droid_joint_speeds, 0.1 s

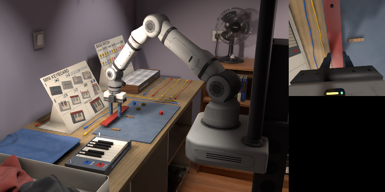R joints 21 53 88 0 39 -109, 628 -215 35, 1 0 -100, -100 4 -1, 37. Torso joints 518. Base. Camera -66 1389 718, 30 -90 -32, -95 -32 0

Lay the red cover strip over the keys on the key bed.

[-0.11, -0.32, 0.18, 0.00, 0.13, 0.11, 0.99, 0.000, 0.000, 0.000, 0.00]
